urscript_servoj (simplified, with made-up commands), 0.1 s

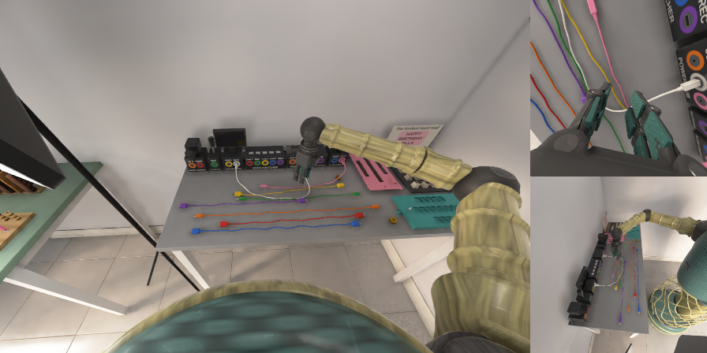R joints 80 50 100 113 -95 -92 10, 690 -190 83, 2 3 -100, 78 -62 0, 35. Torso joints 593. Base. Camera 132 -4 644, 71 -3 -71, -5 -100 0
servoj([1.3899, 0.8803, 1.7438, 1.9638, -1.6661, -1.6108, 0.1712])
rq_move(175)
set_torso([0.593])
set_base([0.000, 0.000, 0.0000])

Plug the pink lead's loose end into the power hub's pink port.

servoj([1.3965, 0.8798, 1.7368, 1.9586, -1.6553, -1.6077, -0.0675])
set_base([0.000, 0.000, 0.0004])
